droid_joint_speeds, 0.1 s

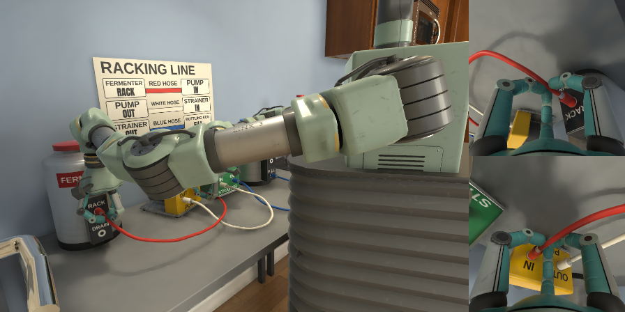R joints 72 33 -84 102 -152 102 134, 542 -147 47, 24 -2 -97, 11 99 0, 3, tips 0 -12 131, 6 6 130, -6 6 131. L joints 74 17 -57 54 102 -123 -62, 656 181 106, 4 -2 -100, 69 72 2, 4, tips 0 12 132, 2 -9 130, -8 -5 132. Torso joints 306. Base. Camera 140 642 410, 33 -91 -24, -94 -33 -4

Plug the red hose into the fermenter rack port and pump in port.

[0.00, -0.03, 0.01, -0.08, 0.02, -0.02, -0.04, 1.00, 0.000, 0.000, 0.000, 0.000, 0.000, 0.000, 0.000, 0.000, 0.000, 0.00, 0.00, 0.00, -0.01, 0.00, 0.00, 0.00, 1.00, 0.000, 0.000, 0.000, 0.000, 0.000, 0.000, 0.000, 0.000, 0.000, 0.000, 0.000, 0.000, 0.00]
